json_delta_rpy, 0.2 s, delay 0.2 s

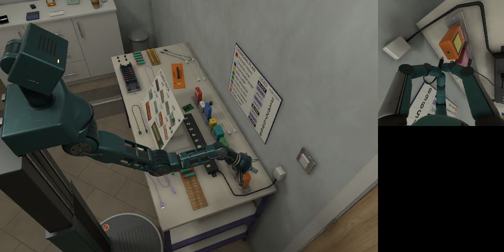R 730 -52 160, 52 17 -84, -52 84 -15, 0, tips 0 -8 137, 8 5 152, -7 4 137. Base. Camera 226 -608 1298, 22 60 -77, 95 -33 1

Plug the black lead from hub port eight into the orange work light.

{"arm": {"position": {"x": 0.0, "y": -0.4, "z": -3.2}, "rotation": {"roll": 0.5, "pitch": 2.9, "yaw": 1.1}}}
